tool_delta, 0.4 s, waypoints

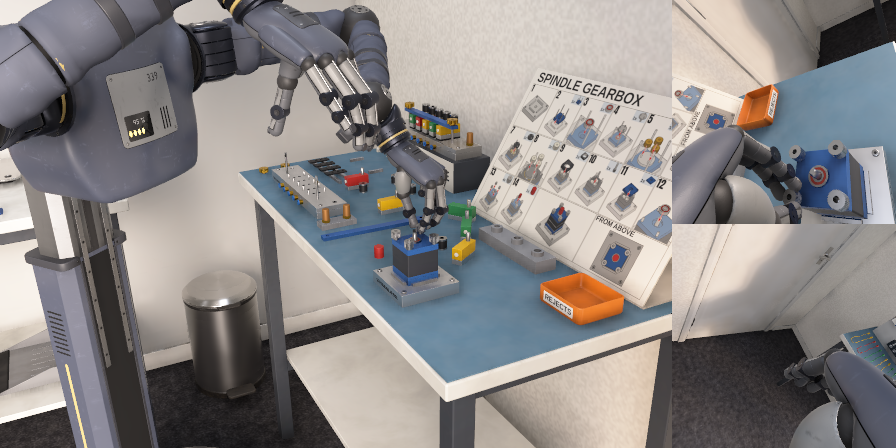R -26 192 730, 0 100 0, 87 0 -49, 96, tips 15 -12 123, 21 106 124, 4 106 125, -13 107 122, -28 104 102. L 119 466 1119, -1 100 0, -80 -1 60, 6, tips 14 -36 124, 24 -57 126, 6 -58 125, -10 -42 56, -22 -42 51. Base. Camera 575, -2 38 92, 100 5 0

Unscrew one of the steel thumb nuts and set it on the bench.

R500500500 L500499500500501402494t502489497i498506498m500505498r500500500l501501500 B500500500
